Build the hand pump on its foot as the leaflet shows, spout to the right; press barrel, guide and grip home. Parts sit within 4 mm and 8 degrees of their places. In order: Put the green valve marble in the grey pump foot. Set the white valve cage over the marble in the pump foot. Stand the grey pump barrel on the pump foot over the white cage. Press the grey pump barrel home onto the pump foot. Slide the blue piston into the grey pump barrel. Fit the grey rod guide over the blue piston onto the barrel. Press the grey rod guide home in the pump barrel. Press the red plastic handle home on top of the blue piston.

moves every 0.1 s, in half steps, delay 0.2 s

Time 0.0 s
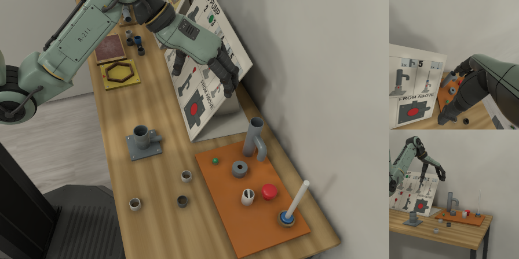C551 R508624388510599507593493464115t519487648i527625649m505626650r484626645e406618366

hold
B496500500
B485500500
B471500500
B460500500
B453500500
B452500499
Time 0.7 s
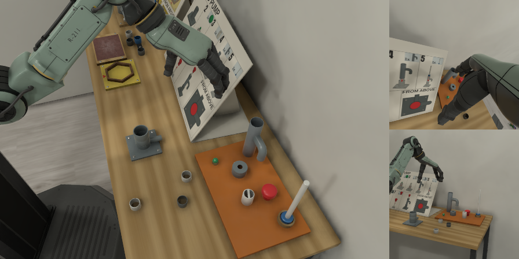C551 R497624389510599507593494464115t519487648i527625649m505626650r484626645e395618366

B456500499
B465500500
B478500500
hold
hold
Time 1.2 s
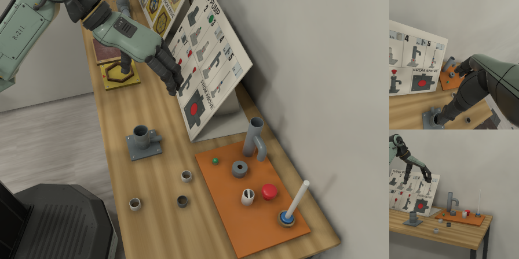C551 R475623390510599507593493464115t519487648i527625649m505626650r484626645e373618367

hold
hold
hold
hold
hold
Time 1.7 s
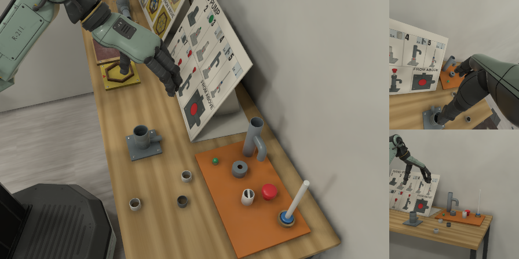C551 R475624390510599507593493464115t519487648i527625649m505626650r484626645e373618367

hold
hold
Ri498500500m500490500r500497500
Ri496500500m500464493r500471500
Ri494500499m501437469r501436480
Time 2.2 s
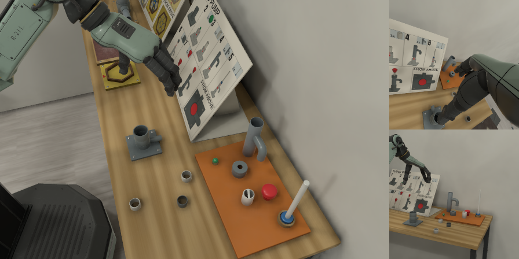C551 R476624390510599507593493464115t519487648i526625649m505620650r484624646e373618367

Ri494500499m502441451r502431450
Rm504465449r503454442
Rm503489469r502484459
Rm500499489
Rm500500497r500499492
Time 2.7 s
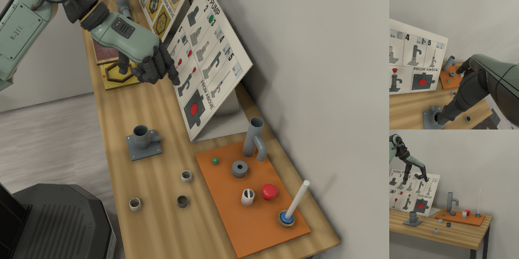C551 R476624390510599507593493464083t519487647i520625648m508553593r486548589e373618367

Rr500501495
Rr500501496
R504500498498496500500t500502501i500492502
R516498489494482502500t500505501i500488502
R529500479490466504500t500508501i500486501
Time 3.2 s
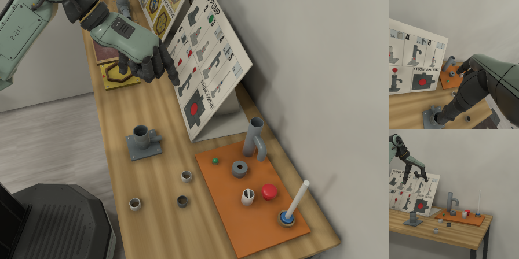C551 R476624389510599507594493465082t519487648i519623649m508553590r487548580e374618367

R541510470484454505500t500511501i500488500
R545524464480446503500t500510501i500489500
R543532464480442501500t500507499i500490500
R537540468480440499500t500505498i500489500
R531544471482440495500t500507499i500489500
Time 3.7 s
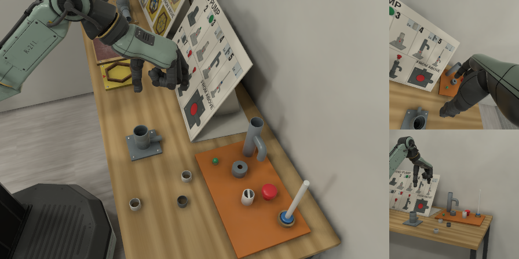C551 R486628381505600494599495510058t520501649i520603650m508553590r487548580e380617365

R527548473482442493500t500509500i500489500
R525550475482444491500t500511500i500489500
R525552477484444491500t500511500i501489500
R523554477484444489500t500512500i500494500
R523552479485444487500t500511500i500495500
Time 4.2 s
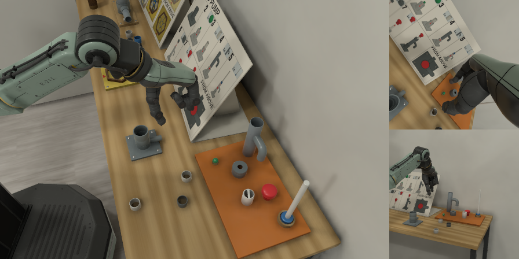C551 R494641373518597483578497562036t520514649i520586650m508553590r487548580e383616362

R523550479487446484500t500511500i500496500
R521550481489448484500t500510500
R519552483491448484500t500507499i501491498m500500499r500500499
R521550485491448482500t500499500i500499500r500501500
R523550487493448482500t499500500r500501500
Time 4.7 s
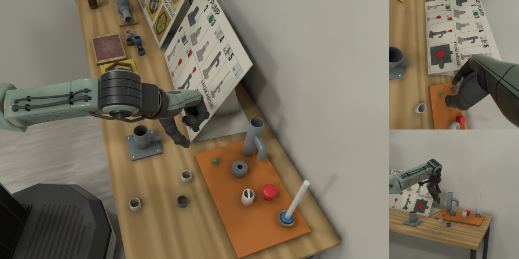C551 R501656368539591487537498593017t520530648i521578650m508553590r487548580e388615358

R524548489495450482500t500501500i500502500r500500501
R524546491497452484500t502522495i503480494m500500498r500500498
R522540493499458486500t500501500i499501500m500500501r500499500
R518530497500468488500t500500501i499502501m500500501
R510520500500478492500t499491502i498513503
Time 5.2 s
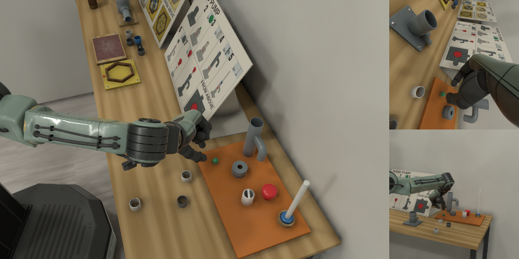C551 R509669366556582507488499599004t520538647i522571648m508553589r487548579e401610352

Rt500497501
hold
hold
R500500500
R506510502
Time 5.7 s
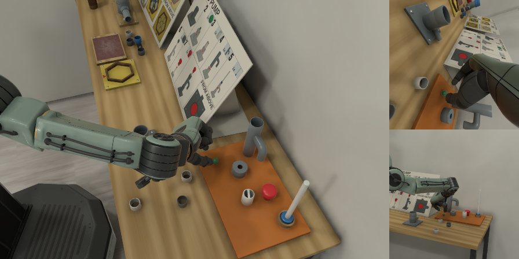C551 R510671366558581511482500598015t519532649i520580650m508553590r487548580e405608351

R518526503
R526534505t500505500i500498500
R526534505t500506500i500496500
R518526503t500506500i500496500
Rt500505500i501496500
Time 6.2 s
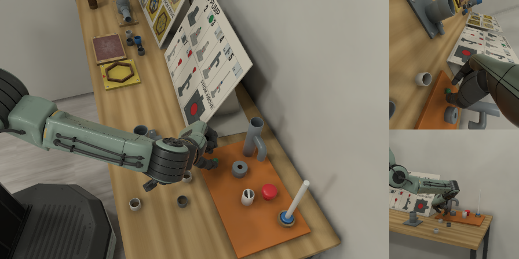C551 R515677367557581511482500598011t520536649i520578650m508553590r487548580e412604350

R500500500t500504500i501496500
Rt500499500i501496500
Rt500499500i500496500
Ri500496500
Ri500496500
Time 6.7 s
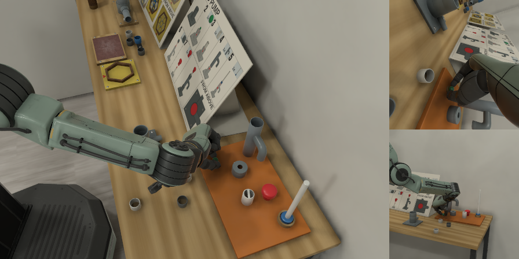C551 R516679367558581511482500598005t519538649i522572650m508553590r487548580e413603350

Rt500502500i500499500
Rt500506499i500497499m500500498r500501498
Rm500499496r500500497
Rt501506499i501495499r500500496
Rm500500496r500500496
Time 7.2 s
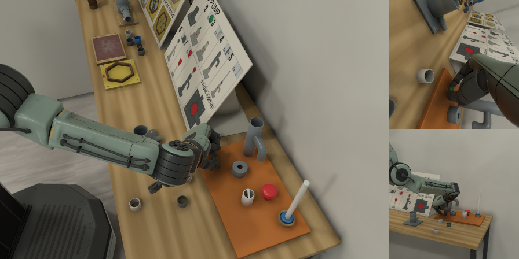C551 R516679367557581511482500598003t519539649i521571650m508553588r487549578e413603350

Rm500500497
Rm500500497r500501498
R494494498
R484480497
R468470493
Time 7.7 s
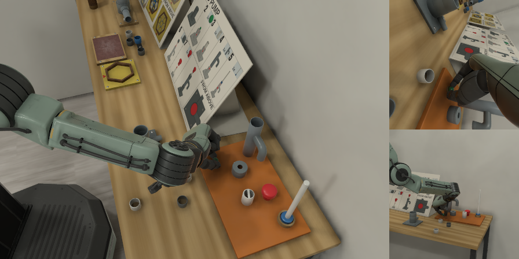C551 R515678367557581511482500598003t519540649i522570651m508552583r487549574e412603350

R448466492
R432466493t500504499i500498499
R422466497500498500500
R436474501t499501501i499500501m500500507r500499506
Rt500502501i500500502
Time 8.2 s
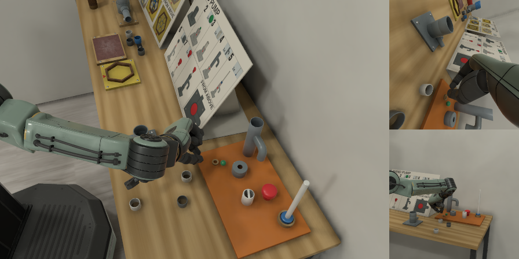C551 R500669365558581511481500598000t520546648i522565649m508552583r487549574e394612353

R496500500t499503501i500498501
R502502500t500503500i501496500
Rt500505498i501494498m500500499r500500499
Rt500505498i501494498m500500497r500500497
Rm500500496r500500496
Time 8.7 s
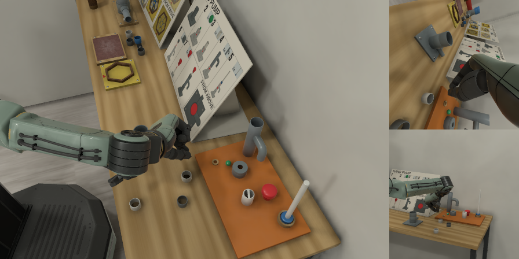C551 R496668366557581511481500598000t520548649i522564651m508552589r487548579e391613353

hold
R510496502500508500500t500501500i500499500r500500499
R522490503502516502500t500493500i499508500m500500502r500500502
R532488507502524504500t500486500i498515500m500500504r500500504
R542490508502532504500t500486500i498515499
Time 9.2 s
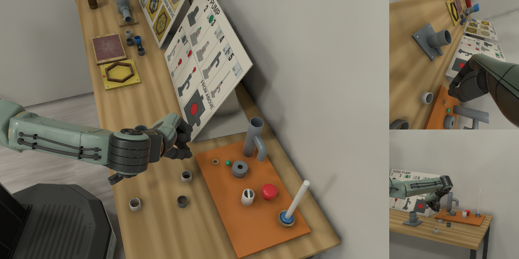C551 R498667366557582508487499599000t519547649i522565651m508552586r487548576e391613354

R548498508502534502500t500490500
R548506510504534502500
R544512508504534502500
R540512506504532502500
R536512503502528500500
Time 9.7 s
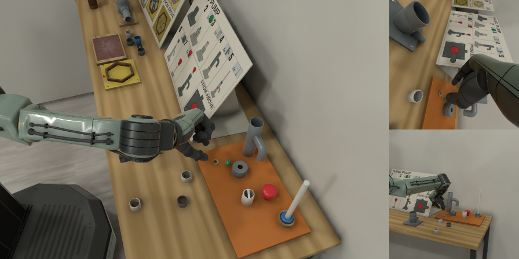C551 R511667367554584493518496598014t519533649i520579650m508552589r487548579e394613356

R532510503502524500500
R526508503502518500500
R520506503502514500500
R510506500502510500500
hold
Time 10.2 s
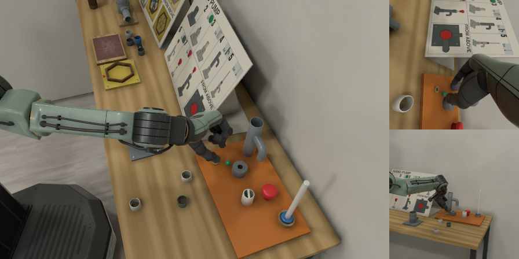C551 R519670368551585484538494592014t519533649i520579650m508552590r487548579e398611357

hold
hold
R508512498
R516526495
R520530495
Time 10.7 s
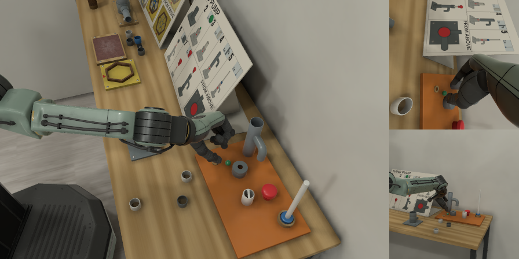C551 R520671367551585484540494591014t519533649i520579650m508552590r487548579e398611357

R520530493t500502500
R516526495t500505500i500497500
R510518496
R504510498t500504500i500497500
Rt500504500i500497500
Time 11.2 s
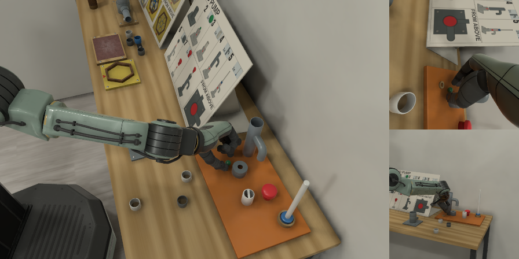C551 R525679366551585484540494591009t519537648i521578650m508552589r487548579e405608356

R500502500i501497500
Rt501504500i500497500
Rt501504500i500496500
Rt501504500
Rt501505500i500499500
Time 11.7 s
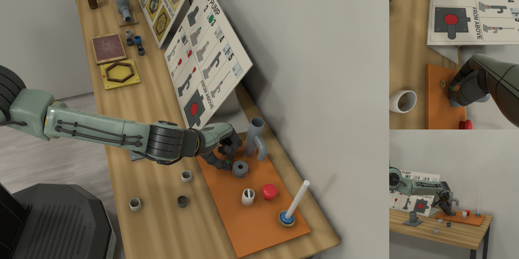C551 R525679366551585483540494591003t518541649i521573650m508552589r487548579e405608356

Rt502503499i501498499m500500499
Rt502503499i501497499m500500497r500500497
Rt502504499i501495499m500500496r500500496
Rm500500496
Rm500500496r500501497
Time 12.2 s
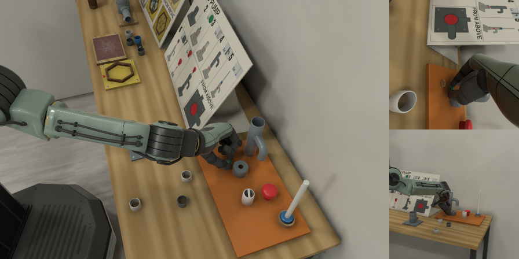C551 R525679366551585484540494591001t518542649i522573650m508552586r487548576e405608356

hold
hold
hold
hold
R500490500
R496480498498498500500
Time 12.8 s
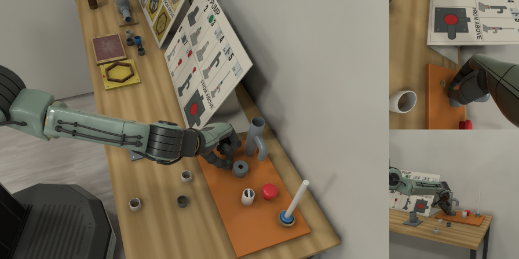C551 R525679366551585484540494591001t518542649i522573650m508552583r487549574e405608356

R476472489500494500500
R447472482500492500500
R423470485500488500500
R410468492500486500500
R404468504500484500500
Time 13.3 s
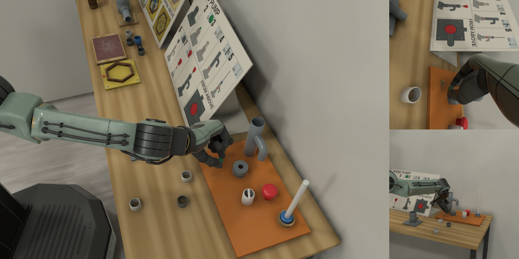C551 R514672363552584486534494594001t519542649i522572650m508552583r487549574e394612356

R403472516500484500500
R405476526500484500500
R405480532500486502500
R407484538500486502500
R410488546502484500500
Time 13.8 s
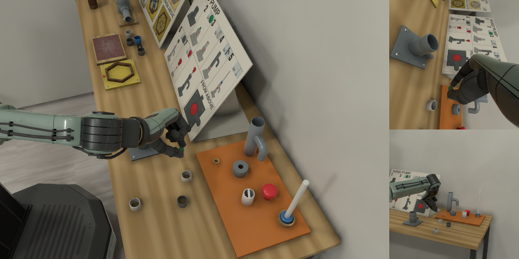C551 R488664369553584494520494598001t519542649i522572650m508552583r487549574e371618360

R416494549502484500500
R426500549500486502500
R446504540500490502500
R463504530500492500500
R483502515
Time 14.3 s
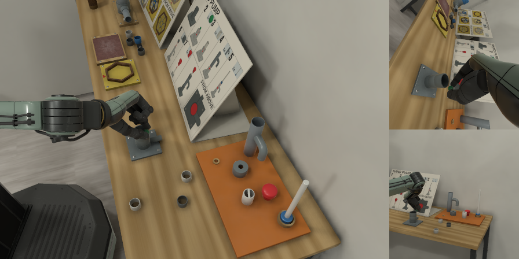C551 R467663381554584500508494600001t519542649i522572650m508552583r487549574e353618363

hold
hold
R502500500502500502500
hold
R500500500500500500500t500503499i500497499r500500499
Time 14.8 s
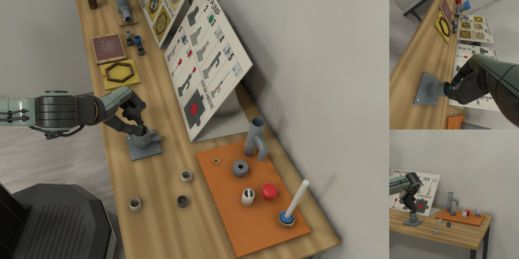C551 R465663383553585502506494600001t519542649i522572650m508552583r487549574e352618363

Rt500501500i500499500
Rt500499500i500501500r500500501
Rr500500501
Rt500499500i500501500
Rt500499500i500501500
Rt500497500i499503500
Rt500494500i499505500m500500502r500500501
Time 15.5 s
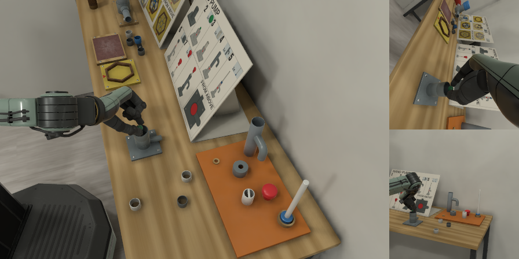C551 R465663383553585502506494600003t519541649i521574650m508552583r487549574e352618363

Ri499503500m500500503r500499503
Rr500499504
Rm500500503r500499504
hold
Rt501500500m500500503
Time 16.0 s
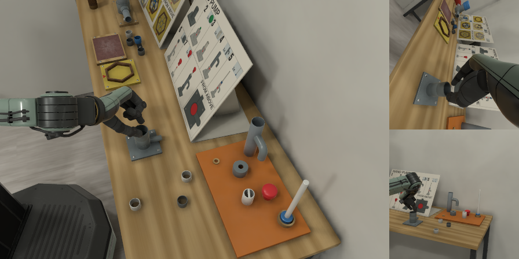C551 R465663383553585502506494600011t519535649i521578650m508552586r487548578e352618363

hold
hold
R508484496t500497500i500502500
R520470487t500494500i499506500
R545474468498500498500t500492500i499508500
R568486451498500496500
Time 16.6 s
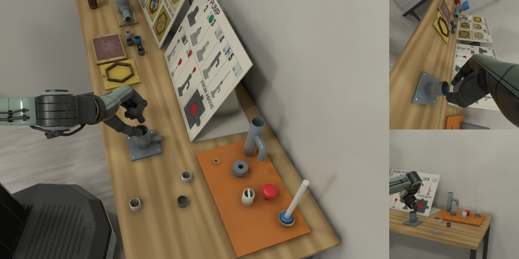C551 R467660382554584502506494600014t519532649i520580650m508552589r487548579e354619363

R584496443498502496500
R588504438498502496500
R590508438496500496500
R588510438496502496500
R588510438496502496500
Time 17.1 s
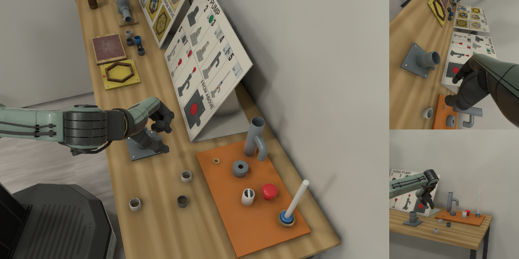C551 R489659366557583500506496600023t519527649i520586650m508552589r487548579e376617358

R588512440496502496500
R590514440498502494500
R588514440498502494500
R584512445496502496500
R578510451496502496500
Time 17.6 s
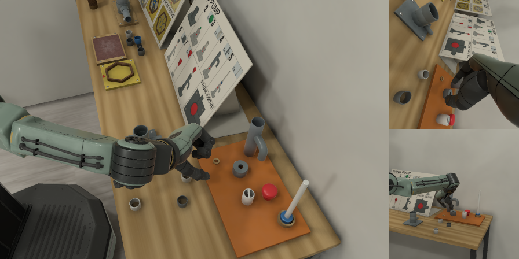C551 R516663347560580497507498600023t519527649i520586650m508552589r487548579e400609348

R561508462
R543506472
R523502485498500498500
hold
hold
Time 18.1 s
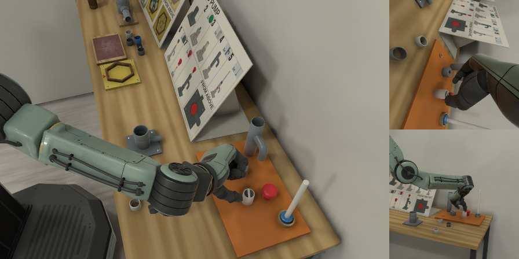C551 R528665339561579496508499600023t519527649i520586650m508552589r487548579e417599340

hold
R508514502
R518526501
R524528501
R522526499t500505500i500497500
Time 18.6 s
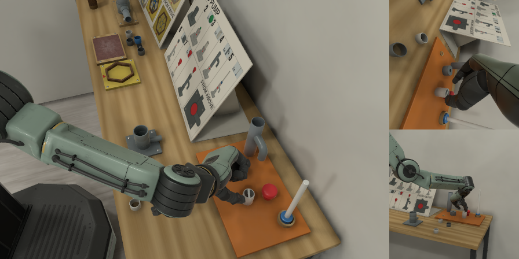C551 R530668339562579495508500600023t519527649i520586650m508552589r487548579e419596340

R518522499t500508500i501494500
R514518499i501494500
R508508500500502500500t500506500i501494500
R502502500t500505500i500494500
Rt500505500i500497500
